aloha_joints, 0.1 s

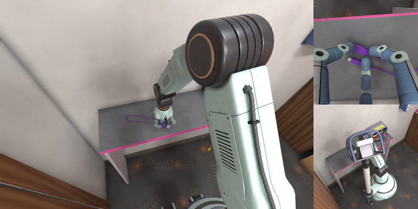R joints -7 29 112 -1 31 -50, 435 54 871, -1 1 -100, 55 84 0, 26, tips 0 -32 147, 13 8 147, -13 8 146. Torso joints 278. Base. Head -15 50. Camera 47 190 1524, 62 -17 -77, -26 -97 0
[-0.114, 0.513, 1.958, -0.016, 0.546, -0.865, 0.18, 0.000, -0.032, 0.147, 0.013, 0.008, 0.147, -0.013, 0.008, 0.146, 0.278, 0.000, 0.000, 0.000, -0.263, 0.873]

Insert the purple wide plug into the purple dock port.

[-0.114, 0.522, 1.958, -0.017, 0.535, -0.864, 0.18, 0.000, -0.032, 0.147, 0.013, 0.008, 0.147, -0.013, 0.008, 0.146, 0.278, 0.000, 0.000, 0.000, -0.264, 0.873]
